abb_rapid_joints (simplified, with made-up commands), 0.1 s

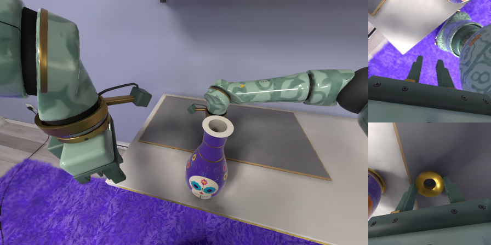R joints 111 34 -111 101 -111 87 -36, 509 -151 46, -1 0 -100, 97 -23 0, 58. L joints 111 33 -70 133 158 -128 -100, 326 110 218, -1 0 -100, -94 -34 1, 30. Torso joints 240. Base. Camera 191 -9 462, 71 -8 -70, -11 -99 0
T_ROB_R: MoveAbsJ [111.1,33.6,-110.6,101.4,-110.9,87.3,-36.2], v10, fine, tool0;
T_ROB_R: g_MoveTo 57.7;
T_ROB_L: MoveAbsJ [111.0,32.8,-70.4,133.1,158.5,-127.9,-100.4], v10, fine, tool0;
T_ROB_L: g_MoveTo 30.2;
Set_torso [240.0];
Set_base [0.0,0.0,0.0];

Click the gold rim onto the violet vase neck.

T_ROB_R: MoveAbsJ [117.6,34.1,-109.0,101.9,-106.9,92.8,-43.2], v300, fine, tool0;
T_ROB_R: g_MoveTo 47.8;
Set_base [0.0,-0.1,0.0];
